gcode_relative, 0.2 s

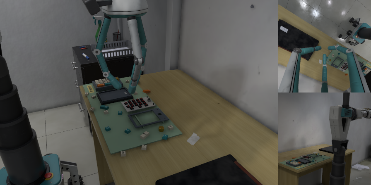R 361 -539 313, -1 -1 -100, -2 100 -1, 27, tips 0 -20 200, 17 10 200, -17 10 200. Base. Camera 222 -960 528, 32 82 -47, 93 -37 -2

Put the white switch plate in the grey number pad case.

G91 G1 X23.6 Y11.1 Z-11.0 A-0.8 B0.4 C2.0 S28.0
